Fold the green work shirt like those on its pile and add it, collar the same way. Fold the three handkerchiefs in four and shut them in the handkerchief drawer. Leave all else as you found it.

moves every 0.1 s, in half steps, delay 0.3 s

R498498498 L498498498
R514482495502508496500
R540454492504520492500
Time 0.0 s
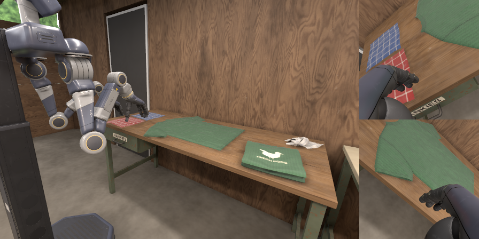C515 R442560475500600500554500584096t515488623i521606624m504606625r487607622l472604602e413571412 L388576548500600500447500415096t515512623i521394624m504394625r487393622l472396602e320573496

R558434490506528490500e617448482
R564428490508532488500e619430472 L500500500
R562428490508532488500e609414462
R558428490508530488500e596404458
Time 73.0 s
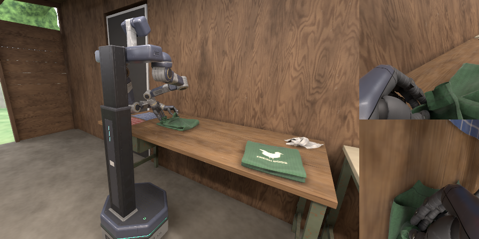C515 R462598606553576462499545589014t515533624i521561625m504562625r488561622l472562609e507518583 L494598650555574461416548474014t515468625i521439626m504438625r487438622l473438609e406571599

R498498500504500504500i500504500r500504500l500505500e510496496 L496498500504500504500t500503500r500496500
R496498500504500506500t500495500i500505500m500505500r500505500l500506500e512498494 L496498500504500504500t500505500i500494500m500494500r500494500l500494500
R496498500504500506500 L496498500506500506500
R498498500504500504500t500495500i500505500m500505500r500505500l501505500 L496496500506500506500t500505500i500495500m500495500r500495500l500495500
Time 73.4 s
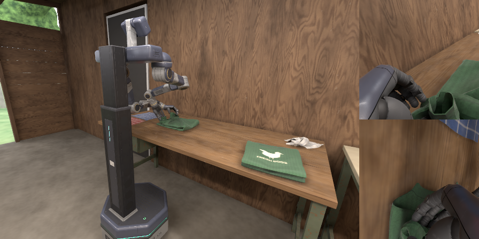C515 R462598606550579464497543590025t515527624i521567625m504567625r488567622l472569609e508518582 L493598650552577463414545476025t515473624i521434625m504433625r487433621l472431609e406571599

R498498500504500504500 L496498498504500504500
R496498500506500506500t500495500i500505500m500505500r500505500l500505500 L496498498504500504500t500506500i500495500m500495500r500495500l500495500
R496498500506500506500 L498498500504500506500t500504500m500497500l500497500
R498498500504500504500t500495500i500505500m500505500r500505500l500505500 L498498500504500506500t500506500i500495500m500495500r500495500l500495500
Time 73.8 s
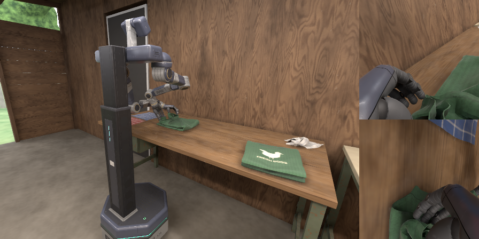C515 R461597607547582466496540591036t515521624i521572625m504572625r488573622l473575609e510517581 L492597651548581466413543477036t515478624i521428625m504427625r487427622l472425609e405571599

R498498500504500504500t500496500 L496496500504500504500
hold
hold
hold
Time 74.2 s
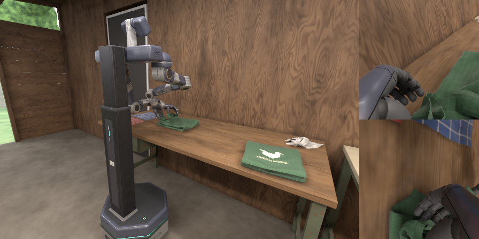C515 R460597607544585469494537593046t515516624i521578625m504578625r488578622l472581610e512518580 L492597651545583468411540478047t515484624i521422625m504422625r487422622l472420609e405571599

hold
hold
hold
hold
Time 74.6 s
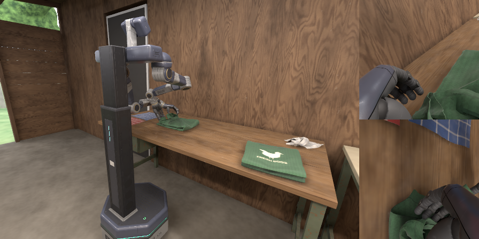C515 R460597607543585470494536593050t515515624i521579625m504579625r488580622l473582610e512518580 L491597651545584469411540478050t514486624i521421625m504421625r487421622l472418609e405571599

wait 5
R486492505504500506500 L488490508506500508500
R473482515510500512500 L475482519509500514500
R467480519511500516500 L471478523511500514500
R471476517511500516500e506492498 L475476519511502514500
R486462503515506517500 L490462508513504519500
R504446492519512519500 L504444494517506521500
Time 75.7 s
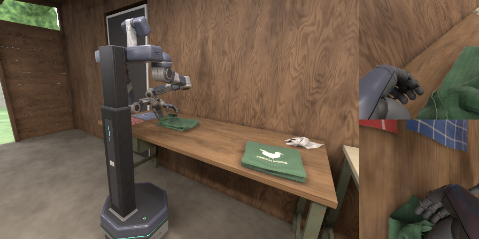C515 R456595610537589474492532595050t515515624i521579625m504579625r488580622l473582610e513518580 L488595654539588473408535480050t514486624i521421625m504421625r487421622l472418609e405571601

R513438486521514521500 L513436486519508521500
R513438484521516521500 L515436487519508523500
R513440486519516521500e545490464 L512438488519508523500
R510444488517514519500e541490466 L510442488517506521500
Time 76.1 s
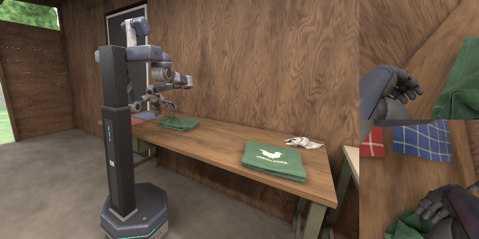C515 R454584611521597485495516599050t515515624i521579625m504579625r488580622l473582610e520516575 L486584656524596484403522488050t514486624i521421625m504421625r487421622l472418609e408569605

R504464492512508512500e523492479 L506464492510504512500
Re508498492
hold
hold
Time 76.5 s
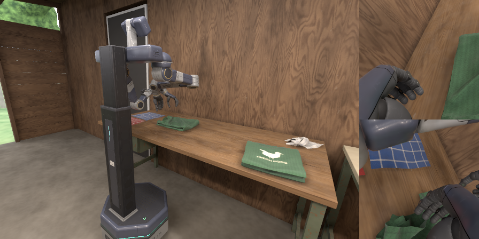C515 R456574609508600496503504600050t515515624i521579625m504579625r488580622l473582610e528514569 L488574654510599494401509494050t514486624i521421625m504421625r487421622l472418609e413565610

L498498498
hold
hold
R498500496
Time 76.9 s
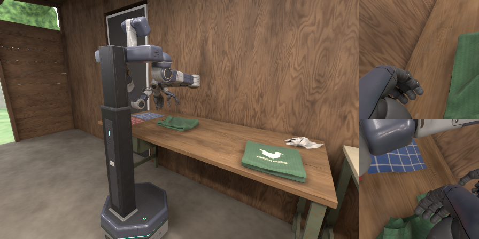C515 R455573609507600497503503600050t515515624i521579625m504579625r488580622l473582610e528514569 L488573654509599494401509494050t514486624i521421625m504421625r487421622l472418609e413565611

hold
hold
R500500498
hold
B500499497
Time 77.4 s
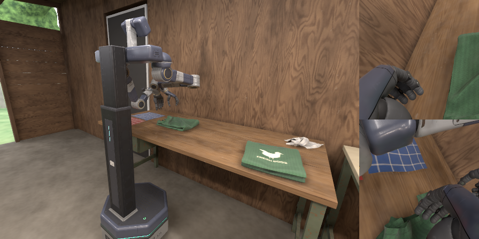C515 R455573609507600497503503600050t515515624i521579625m504579625r488580622l473582610e528514569 L488573654509599494401509494050t514486624i521421625m504421625r487421622l472418609e413565611

B500497488
B499495475
B498493461
B498491450
L502498496502500500500 B498489441
